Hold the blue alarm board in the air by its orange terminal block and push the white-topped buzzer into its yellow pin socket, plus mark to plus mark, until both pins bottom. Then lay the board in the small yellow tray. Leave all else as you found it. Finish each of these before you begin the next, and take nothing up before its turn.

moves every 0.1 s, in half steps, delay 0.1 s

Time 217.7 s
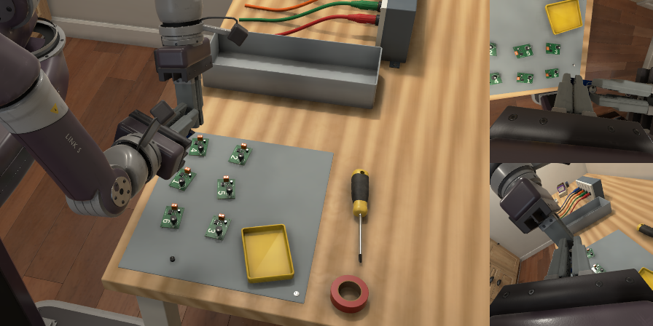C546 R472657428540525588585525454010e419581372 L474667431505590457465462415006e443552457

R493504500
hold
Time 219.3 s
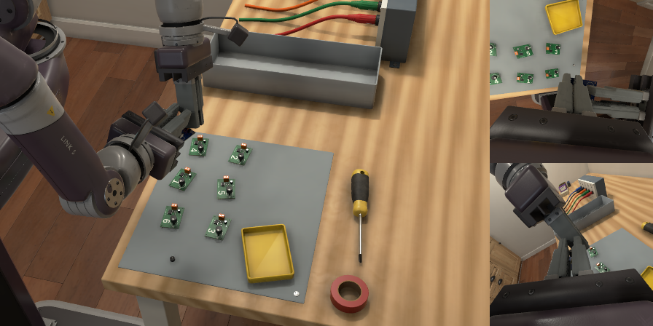C546 R470658429540524588585526454011e419582373 L474667431505590457465462415006e442552457

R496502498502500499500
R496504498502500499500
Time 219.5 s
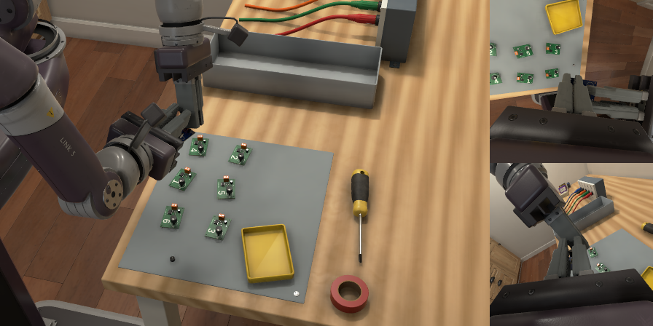C546 R469658429541523588585525454011e419582373 L474667431505590457465462415006e442552457

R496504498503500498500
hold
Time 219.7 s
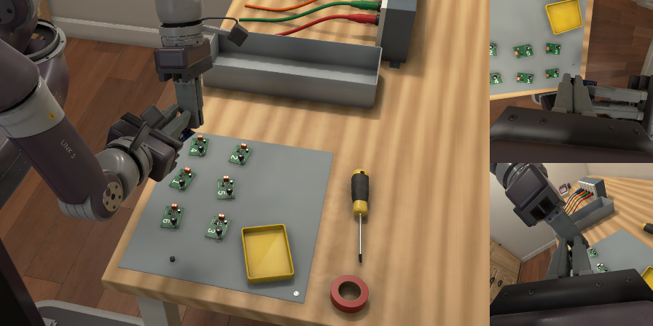C546 R469659429541522589585525454011e419583373 L474667431505590457464462415006e442552457

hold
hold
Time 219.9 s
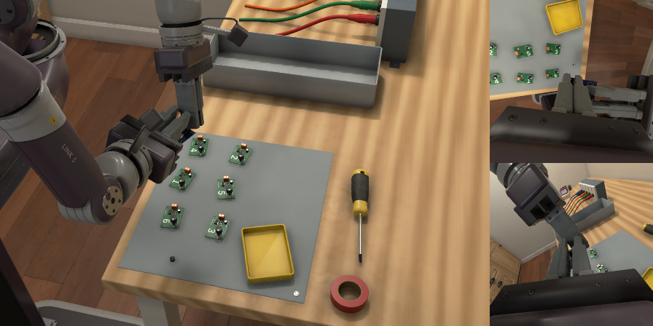C546 R469659429541521589586525455011e419584373 L474667431505590458464462415006e442552457

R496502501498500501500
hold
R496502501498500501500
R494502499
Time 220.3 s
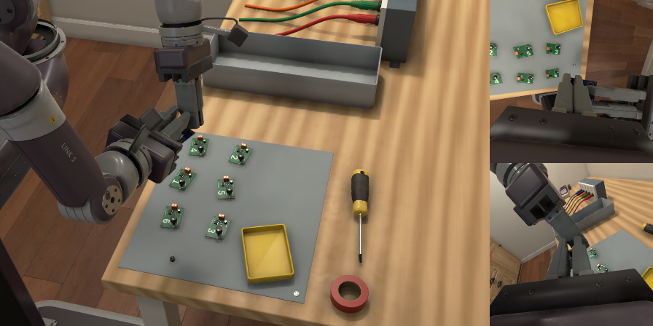C546 R469659429541521589585525455011e419584373 L474668431505590458464462415006e442552457

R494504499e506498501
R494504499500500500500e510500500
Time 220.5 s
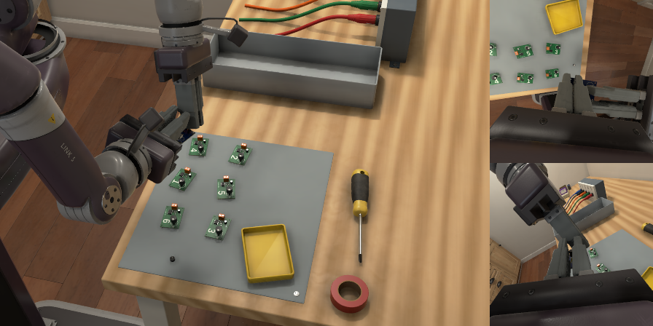C546 R469659429541521589585525454011e419584373 L474668431505590458464462415006e442552457

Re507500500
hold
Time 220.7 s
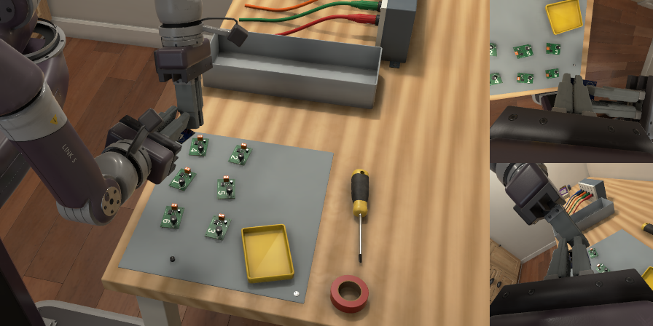C546 R469659429541521589585525454011e420584373 L474667431505590458464462415006e443552457

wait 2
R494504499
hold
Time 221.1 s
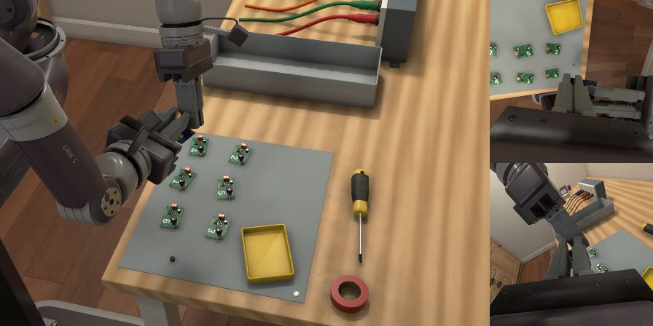C546 R469660429541521589585525454011e421584373 L474667431505590458464462415006e443552457

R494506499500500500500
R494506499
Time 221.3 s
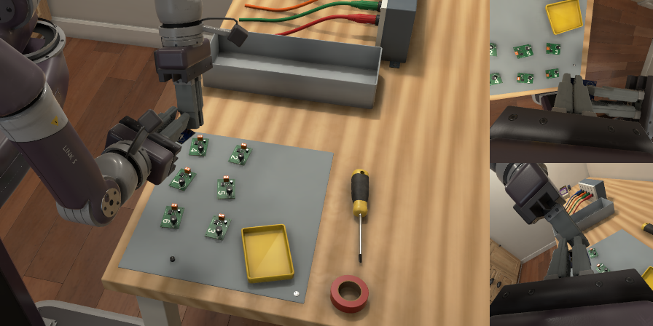C546 R469660429541521589585525454011e421584373 L474668431505590458464462415006e443552457

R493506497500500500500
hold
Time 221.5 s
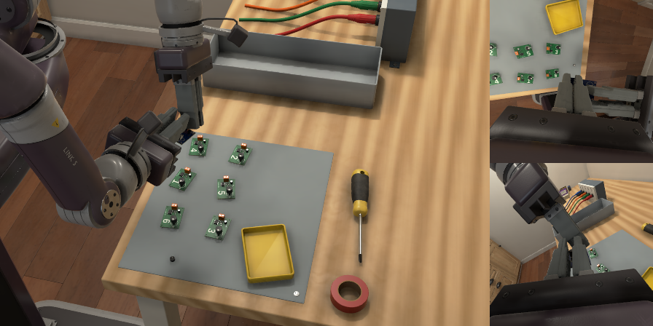C546 R469660429541520589585525454011e421584373 L474668431505590458464462415006e443552457

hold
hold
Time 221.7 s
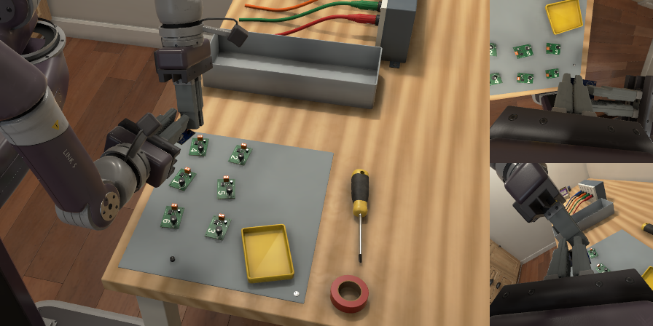C546 R469661429542520589585525454011e421585373 L474668430505590458464462415006e443552457

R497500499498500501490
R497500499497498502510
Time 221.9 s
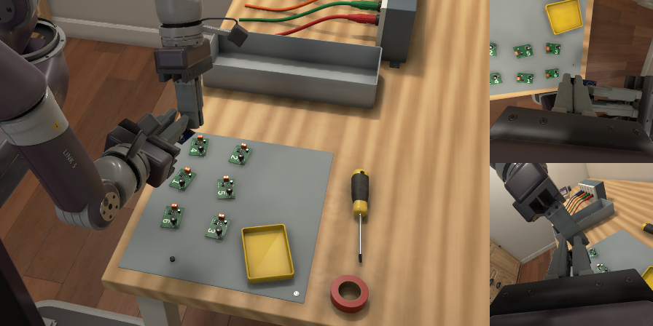C546 R469661429542520589585525454011e421585373 L474667431505590458464462415006e443552457

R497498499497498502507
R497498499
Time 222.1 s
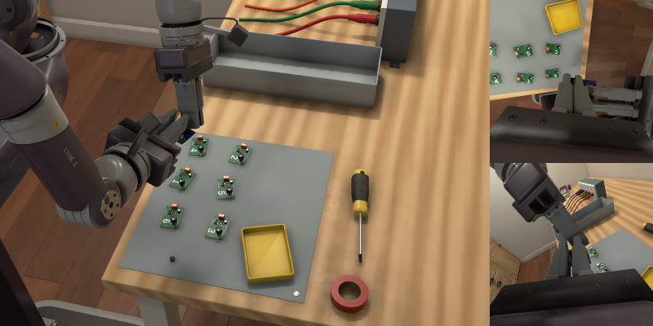C546 R469661429541521589586525455021e421584373 L474667431506590457464462415006e443552457

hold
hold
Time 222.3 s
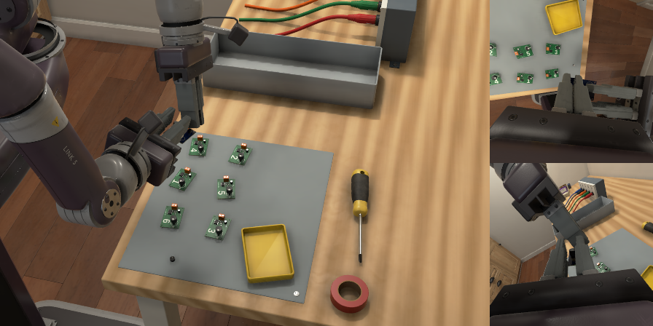C546 R469660429541522589585525455018e421584373 L474667431505590457465462415006e443552457

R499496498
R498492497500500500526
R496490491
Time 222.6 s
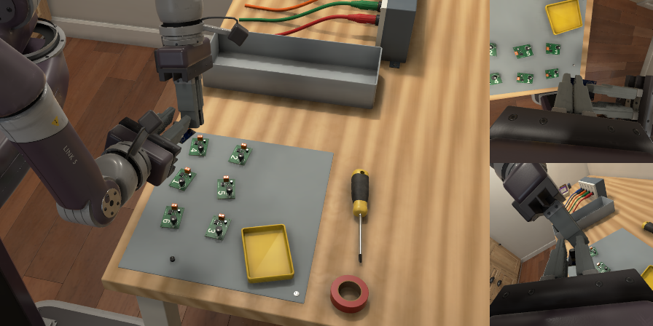C546 R469660429541522589586525455018e421584373 L474667431505590457465462415006e443552457

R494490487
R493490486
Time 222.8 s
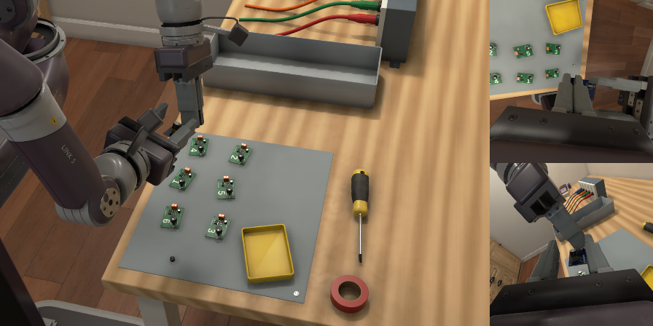C546 R468660428541522589585525455043e420583372 L474667431505590457465462415006e443552457

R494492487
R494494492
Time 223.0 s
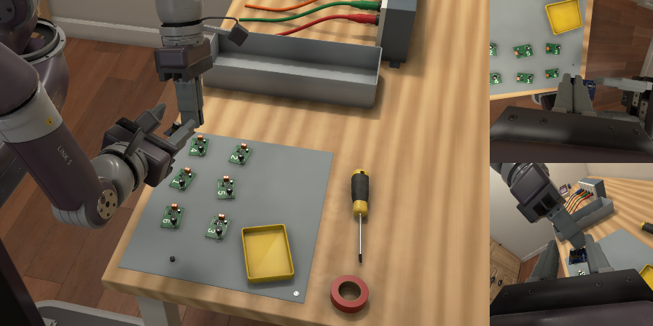C546 R468659427541522589585525455044e420582371 L474667431505590457465462415006e443552457

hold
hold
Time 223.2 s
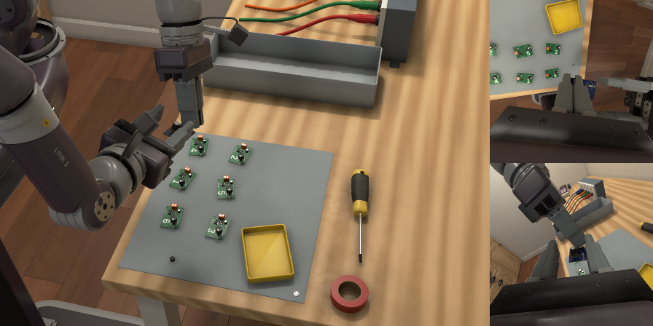C546 R467658425541522589585525455044e419581371 L474667431505590457465462415006e443552457

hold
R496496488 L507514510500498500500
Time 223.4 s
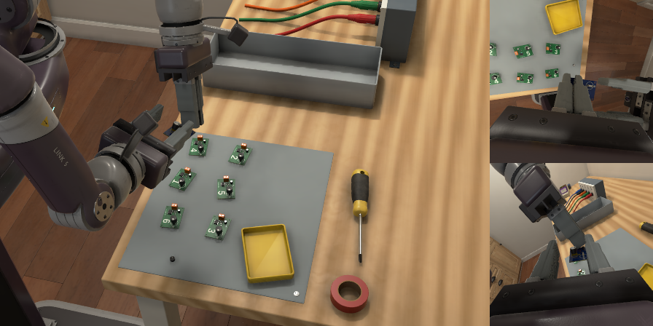C546 R467658425541522589585525455044e419581371 L474667431505590457465462415006e443552457

R492494471 L518534519502496499500
R490490454 L537552508509488492500
